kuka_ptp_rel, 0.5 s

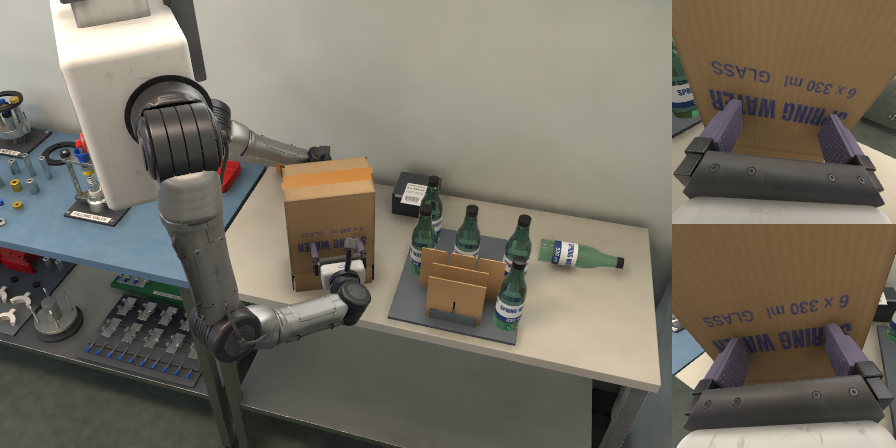R joints -4 6 -19 74 107 -62 -116, 356 -5 1010, 21 98 1, 98 -21 1, 94. L joints 16 19 -25 48 114 -97 -121, 394 170 1007, -22 -98 0, -98 22 0, 94. Torso joints 677. Base. Camera -27 -1029 2039, 27 71 -66, 93 -37 -3

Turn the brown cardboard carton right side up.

R: PTP_REL {A1 -1.10, A2 -2.32, A3 3.83, A4 0.29, A5 -4.02, A6 -2.24, A7 1.07}
L: PTP_REL {A1 0.05, A2 -0.03, A3 -0.02, A4 -0.16, A5 -0.02, A6 -0.03, A7 -0.10}
